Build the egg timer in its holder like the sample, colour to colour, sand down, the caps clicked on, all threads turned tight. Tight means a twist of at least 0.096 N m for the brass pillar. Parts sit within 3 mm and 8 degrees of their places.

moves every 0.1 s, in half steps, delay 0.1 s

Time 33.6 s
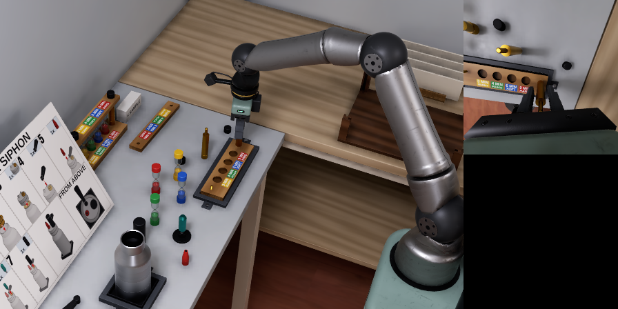C541 R529817634500600500502500600028e597719589

R500502500500392500500e521508527
R500500500500394500500
R500498500500394500500
R500500500499394501500
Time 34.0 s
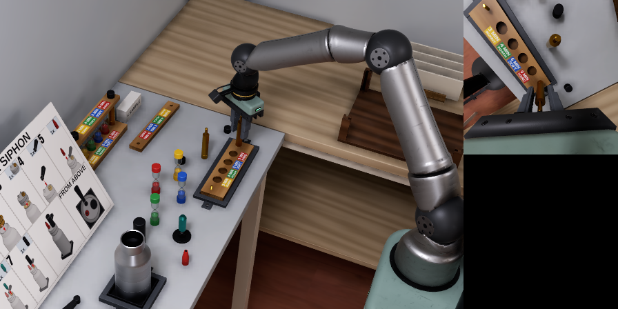C541 R529817634501600500428500570028e601721595

R501500499500394500500
R500500500500392500500
R499500499500392500500
R501502501500394500500
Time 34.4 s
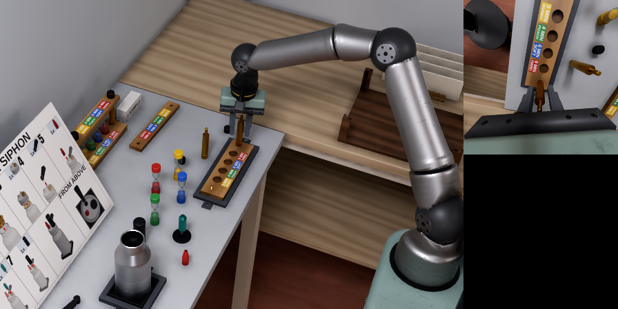C541 R529817634500600500400500495028e604723600

R500500500500394500500
R500500500499394501500
R500500500499418501500
R500500500500460500500
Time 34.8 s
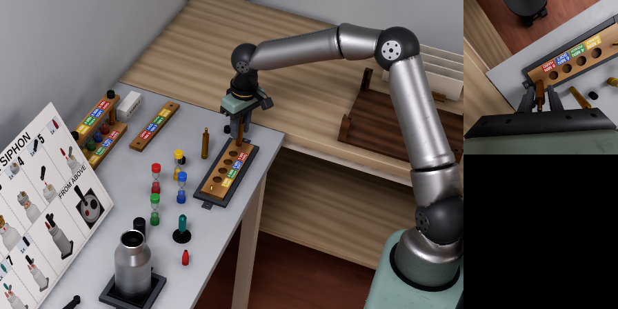C541 R529817634500600500435500424028e608726605

hold
hold
hold
R500500500500500500473
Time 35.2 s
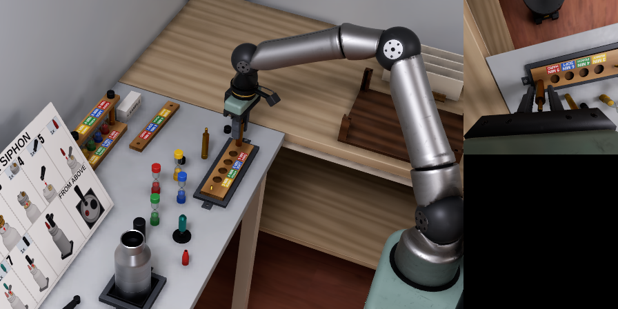C541 R529817634500600500450500414028e609727606

hold
hold
hold
R500500500500526500500
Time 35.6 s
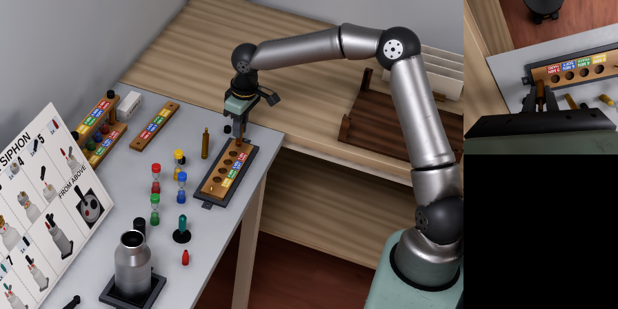C541 R529817634500600500450500414016e609727606

R500500500500570500500
R500500500500600500500
R500500500500608500500
R500500500500608500500e486488478
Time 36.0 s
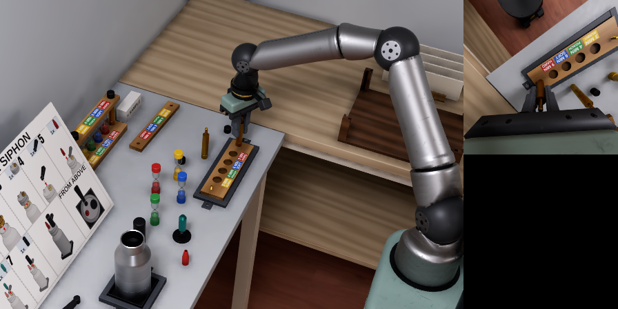C541 R529817634500600500417500445017e607725603

R500500500500608500500
R500500500500608500500
R499500499500610500500
R499500499500610500500
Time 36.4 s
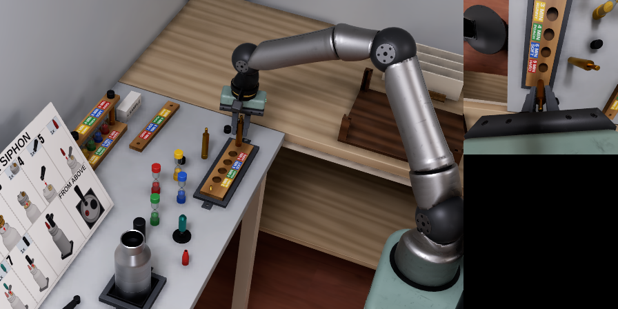C541 R529817634500600500403500524017e603722598

R499500501500610500500
R499500501500610500500
R500502500500608500500
R500502500500608500500
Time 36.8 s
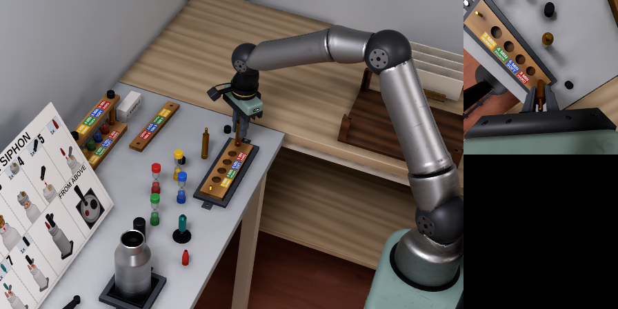C541 R529817634500600500453500588017e599720592

R500502500500610500500
R500502500500610500500
R500502500500608500500
R501502501500608500500
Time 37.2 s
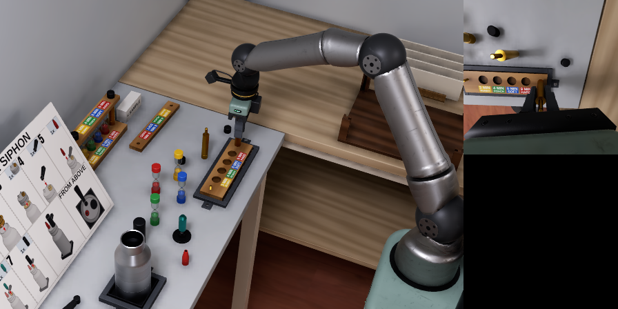C541 R529817634500600500534500594017e595719587

R501502501500610500500
R500502500500610500500e487500485
R500502500500608500500
R500502500500608500500
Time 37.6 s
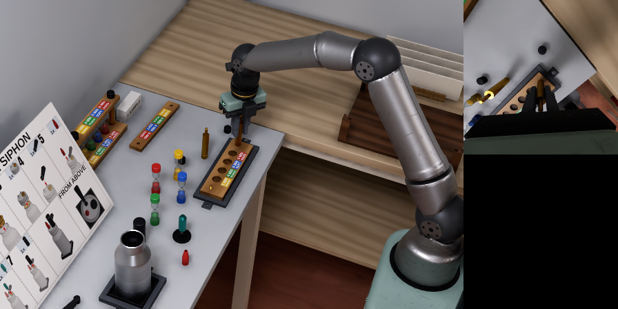C541 R529817634500600500593500537017e592719583

R500502500500610500500
R501502501500610500500
R501502501500608500500
R501502501500608500500
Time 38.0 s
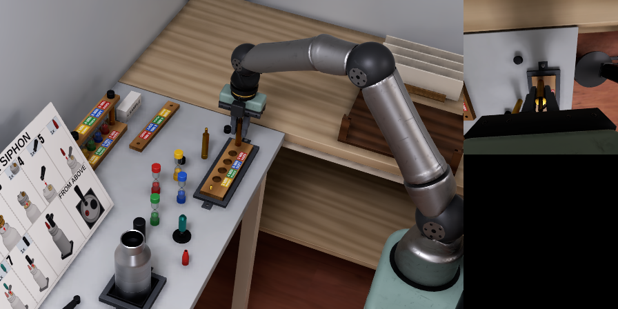C541 R529817634500600500590500456017e588720578

R501502501500610500500
R503502500500610500500
R503502500500610500500
R501502501500610500500
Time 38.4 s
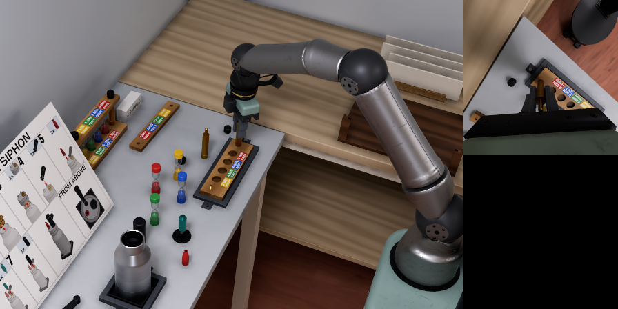C541 R529817634500600500529500404017e584721573

R500502500500610500500
R499502499500598500500
R500502500499576499500
R500502500499552499500
